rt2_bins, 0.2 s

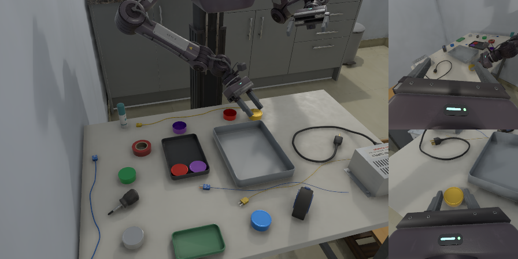R 526 -88 31, 74 35 -57, 43 -90 0, 52. L 443 140 266, 69 -69 -22, -72 -62 -29, 110. Base. Camera 1319 -636 686, -73 28 -62, 37 93 -1

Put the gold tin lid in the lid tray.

0 128 128 128 127 128 128 146 128 128 128 128 128 128 0 128 128 128
